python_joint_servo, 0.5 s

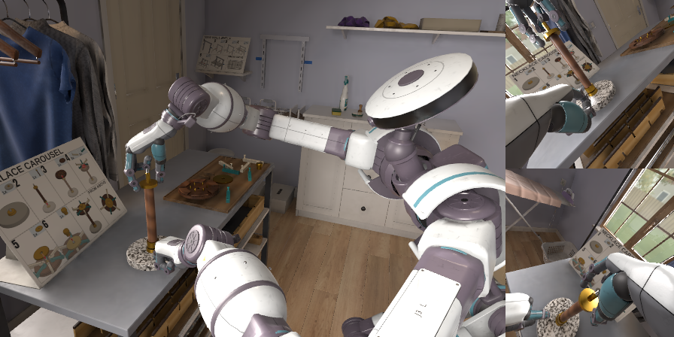R joints 128 34 -71 100 66 -87 50, 815 -39 1058, 1 0 -100, 98 21 1, 21, tips -3 29 153, 46 84 155, 9 55 87. L joints 108 53 -80 118 50 -47 38, 742 69 830, 20 -16 -97, -77 59 -26, 0, tips 45 -96 117, 40 -136 149, 7 -49 81. Torso joints 289. Base. Camera 538 864 1469, 0 -93 -37, -100 -1 4
right.servo_j([2.232, 0.592, -1.231, 1.739, 1.145, -1.519, 0.880])
right.gripper.move(0.021)
right.move_thumb(-0.003, 0.029, 0.153)
right.move_index(0.046, 0.084, 0.155)
right.move_middle(0.009, 0.055, 0.087)
left.servo_j([1.890, 0.926, -1.390, 2.067, 0.881, -0.814, 0.664])
left.gripper.move(0.000)
left.move_thumb(0.045, -0.096, 0.117)
left.move_index(0.040, -0.136, 0.149)
left.move_middle(0.007, -0.049, 0.081)
torso.move(0.289)
base.move(0.000, 0.000, 0.000)

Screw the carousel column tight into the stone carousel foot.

right.servo_j([2.231, 0.590, -1.232, 1.735, 1.145, -1.518, 0.878])
right.gripper.move(0.000)
right.move_thumb(0.010, 0.043, 0.153)
right.move_index(0.037, 0.070, 0.152)
right.move_middle(0.009, 0.055, 0.086)
left.servo_j([1.901, 0.910, -1.407, 2.050, 0.909, -0.847, 0.643])
left.move_index(0.039, -0.125, 0.153)
left.move_middle(0.007, -0.050, 0.081)
